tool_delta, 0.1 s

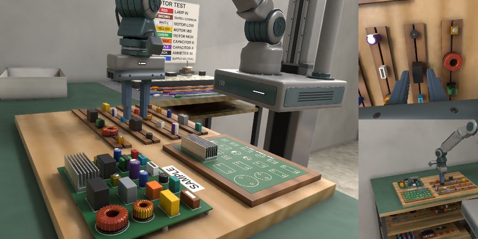R -85 149 579, -1 100 1, -83 0 -56, 27. Camera 216, 2 26 96, 100 -6 0

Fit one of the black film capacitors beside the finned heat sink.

R499499516500500500500
